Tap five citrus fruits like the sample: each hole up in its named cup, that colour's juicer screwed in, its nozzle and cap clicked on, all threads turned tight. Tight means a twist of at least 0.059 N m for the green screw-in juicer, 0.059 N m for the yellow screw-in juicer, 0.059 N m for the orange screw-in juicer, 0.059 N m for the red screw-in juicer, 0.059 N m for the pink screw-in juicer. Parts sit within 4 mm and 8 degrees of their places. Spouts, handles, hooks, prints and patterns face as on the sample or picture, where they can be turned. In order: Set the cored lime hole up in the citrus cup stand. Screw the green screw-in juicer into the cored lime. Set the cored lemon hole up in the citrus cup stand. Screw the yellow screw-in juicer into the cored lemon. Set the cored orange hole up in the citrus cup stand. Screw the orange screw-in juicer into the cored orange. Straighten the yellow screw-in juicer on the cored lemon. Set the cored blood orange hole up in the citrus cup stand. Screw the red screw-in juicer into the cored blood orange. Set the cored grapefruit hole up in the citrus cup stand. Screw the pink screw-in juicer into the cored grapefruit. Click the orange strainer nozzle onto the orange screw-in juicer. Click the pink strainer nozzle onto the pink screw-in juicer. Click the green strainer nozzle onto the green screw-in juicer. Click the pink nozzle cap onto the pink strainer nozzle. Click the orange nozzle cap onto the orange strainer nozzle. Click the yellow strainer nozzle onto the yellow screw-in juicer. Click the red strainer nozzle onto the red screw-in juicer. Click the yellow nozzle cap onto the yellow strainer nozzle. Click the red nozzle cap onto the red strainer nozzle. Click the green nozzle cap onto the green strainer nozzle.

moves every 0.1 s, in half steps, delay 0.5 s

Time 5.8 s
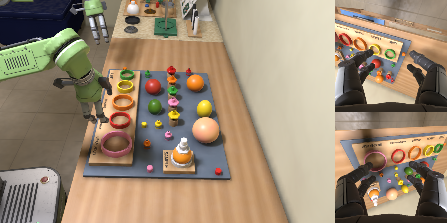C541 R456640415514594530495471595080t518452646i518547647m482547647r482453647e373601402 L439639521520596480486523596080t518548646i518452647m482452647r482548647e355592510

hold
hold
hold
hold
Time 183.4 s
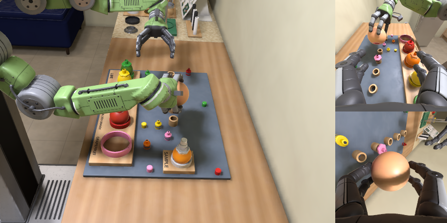C541 R514649445533557575500420560076t518453647i518545647m482543647r482454647e416628406 L496637493501542409400500499114t518565646i518435647m482436647r482564647e424598523

R468482520532498499500
R482490510517500499500
hold
R498496499
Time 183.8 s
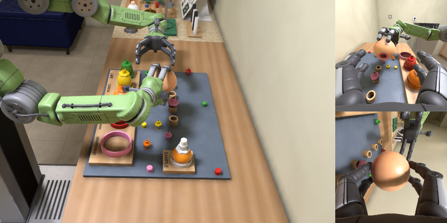C541 R502641453533521592500403523076t518453647i518545647m482543647r482454647e405633406 L496637480501507400400500499114t518565646i518435647m482436647r482564647e426603522

hold
hold
L495500482498502499500t500496500i500503500m500503500r500497500
L494500465t500493500i500505500m500505500r500495500
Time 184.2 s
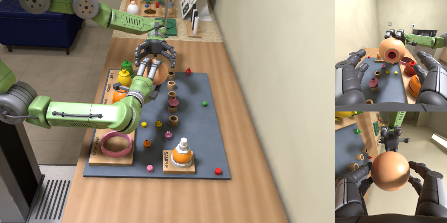C541 R495637457533500594500400500076t518453647i518545647m482543647r482454647e398635408 L496637478501500400400500499114t518565646i518435647m482436647r482564647e428604521

L493502452497504501500t500494500i500505500m500505500
L494500451497504501500i500505500m500505500r500495500
L495500453i500505500m500505500r500495500
L496498459t500499500i500505500m500505500r500495500
